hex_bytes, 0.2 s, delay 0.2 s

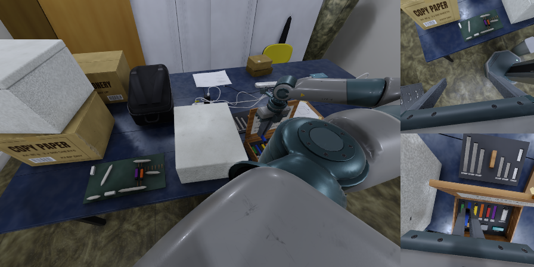R 305 573 455, -1 100 -1, 96 1 27, 11. L -521 335 -137, 1 95 30, 100 0 -1, 128. Base. Head -45 52. Camera 1449, 0 78 62, 100 0 0

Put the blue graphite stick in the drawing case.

80080985C800800800ED7800800800800800800000800800800800800
